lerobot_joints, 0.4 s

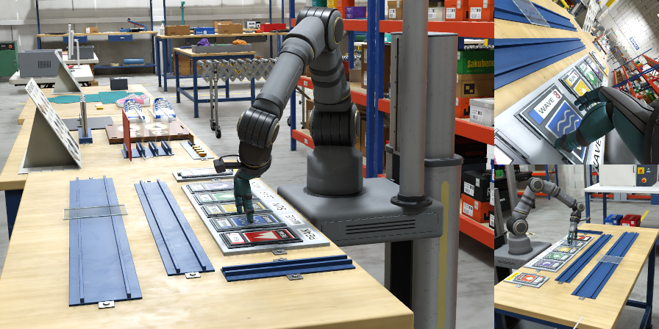R joints -59 26 -11 104 -17 82 145, 322 203 24, -5 0 -100, -1 -100 0, 65, tips 13 1 105, 18 80 106, 3 78 106. Torso joints 497. Base. Camera 648 1628 423, -22 -95 -20, -97 23 -2
{"j1.pos": -59.5, "j2.pos": 25.6, "j3.pos": -11.3, "j4.pos": 104.2, "j5.pos": -16.9, "j6.pos": 81.7, "j7.pos": 145.0, "grip.pos": 81, "thumb_x.pos": 13.0, "thumb_y.pos": 1.0, "thumb_z.pos": 105.1, "index_x.pos": 18.2, "index_y.pos": 79.6, "index_z.pos": 106.2, "middle_x.pos": 3.4, "middle_y.pos": 78.2, "middle_z.pos": 106.1, "t1.pos": 497.4, "forward.pos": 0.0, "left.pos": 0.0, "turn_left.pos": 0.0}

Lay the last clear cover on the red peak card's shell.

{"j1.pos": -54.1, "j2.pos": 26.5, "j3.pos": -14.3, "j4.pos": 100.3, "j5.pos": -19.7, "j6.pos": 81.4, "j7.pos": 137.6, "grip.pos": 100, "thumb_x.pos": 13.1, "thumb_y.pos": -10.0, "thumb_z.pos": 103.1, "index_x.pos": 18.3, "index_y.pos": 89.6, "index_z.pos": 103.9, "middle_x.pos": 3.4, "middle_y.pos": 89.8, "middle_z.pos": 105.0, "t1.pos": 498.1, "forward.pos": -0.1, "left.pos": -0.1, "turn_left.pos": 0.0}
